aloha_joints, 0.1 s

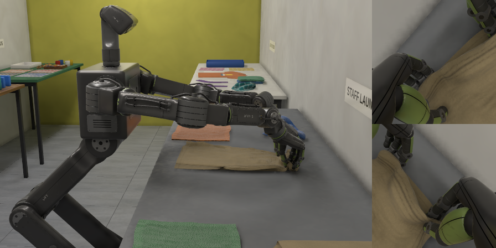R joints 87 23 -99 64 82 -38 27, 666 -71 28, 1 16 -99, 93 37 7, 1, tips 15 35 124, 20 51 126, 6 53 127, -13 49 122, -28 48 109. L joints 73 16 -70 58 56 -60 25, 672 67 17, -4 -4 -100, -95 30 2, 40, tips 15 -22 124, 21 -78 125, 4 -75 125, -12 -72 122, -27 -74 109. Torso joints 327. Base. Camera 435 -1586 539, -9 97 -24, 100 9 -1
[1.279, 0.273, -1.218, 1.005, 0.984, -1.044, 0.430, 0.41, 0.015, -0.022, 0.124, 0.021, -0.078, 0.125, 0.004, -0.075, 0.125, -0.012, -0.072, 0.122, -0.027, -0.074, 0.109, 1.518, 0.405, -1.732, 1.114, 1.436, -0.672, 0.470, 0.02, 0.015, 0.035, 0.124, 0.020, 0.051, 0.126, 0.006, 0.053, 0.127, -0.013, 0.049, 0.122, -0.028, 0.048, 0.109, 0.327, 0.000, 0.000, 0.000]

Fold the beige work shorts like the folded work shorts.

[1.272, 0.278, -1.221, 1.016, 0.981, -1.050, 0.438, 0.08, 0.017, -0.049, 0.116, 0.021, -0.062, 0.122, 0.004, -0.067, 0.123, -0.012, -0.071, 0.122, -0.027, -0.073, 0.109, 1.518, 0.404, -1.732, 1.112, 1.436, -0.672, 0.469, 0.00, 0.019, 0.069, 0.109, 0.019, 0.031, 0.117, 0.005, 0.041, 0.120, -0.012, 0.047, 0.121, -0.027, 0.048, 0.109, 0.327, 0.000, 0.000, 0.000]
